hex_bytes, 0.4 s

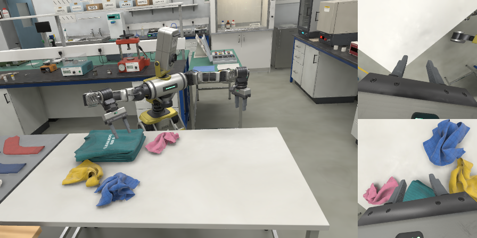R -329 587 1136, 31 90 -31, -77 5 -64, 60. L 311 609 1401, 0 100 0, -50 0 87, 50. Base. Camera 1571, -4 42 91, 100 8 0

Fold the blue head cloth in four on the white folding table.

82394FAF18F089392F74C8008008008008008008C7800800800
